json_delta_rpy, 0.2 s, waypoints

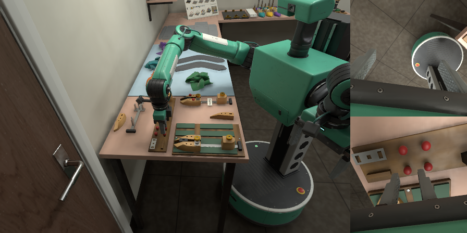R 661 -71 874, 0 0 -100, -48 -88 0, 32. L 398 399 1058, 0 0 -100, 0 -100 0, 110. Base. Camera 828 599 1492, -25 -74 -63, -93 37 -7

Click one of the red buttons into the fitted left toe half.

{"right": {"position": {"x": 0.4, "y": 0.9, "z": -8.8}}, "left": {"position": {"x": 0.0, "y": -0.1, "z": 0.0}, "rotation": {"roll": 0.1, "pitch": 0.0, "yaw": 0.0}}, "base": {"forward": -0.1, "left": 0.0, "turn_left": 0.0}}
